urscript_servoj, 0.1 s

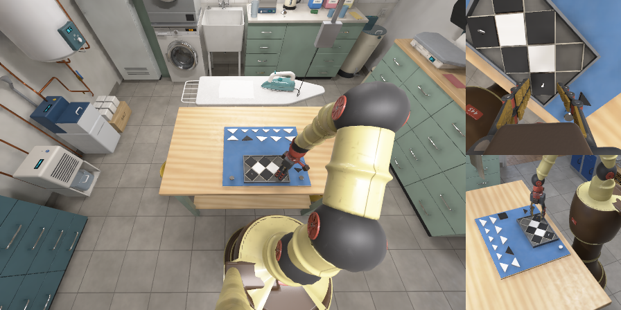R joints 15 10 42 106 5 24 -64, 446 -101 942, -3 4 -100, 71 -70 -5, 63. Torso joints 333. Base. Camera 46 190 1809, 51 0 -86, 0 -100 0
servoj([0.2628, 0.1792, 0.7301, 1.8504, 0.0803, 0.4200, -1.1242])
rq_move(133)
set_torso([0.333])
set_base([0.000, 0.000, 0.0000])

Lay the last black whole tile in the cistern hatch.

servoj([0.2701, 0.1816, 0.6995, 1.8275, 0.0574, 0.4686, -1.0510])
rq_move(125)
